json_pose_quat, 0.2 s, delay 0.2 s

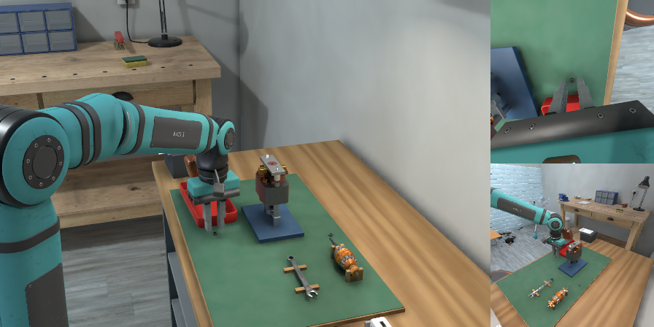R 414 424 40, 0 0 -100, -98 -18 0, 20. Camera 218 -686 728, 21 88 -43, 97 -24 -1
{"arm": {"position": [0.414, 0.424, 0.040], "rotation": [0.002, 0.770, -0.639, 0.000], "gripper": 0.020}}

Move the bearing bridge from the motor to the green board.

{"arm": {"position": [0.425, 0.424, 0.130], "rotation": [-0.001, 0.570, -0.821, 0.000], "gripper": 0.061}}
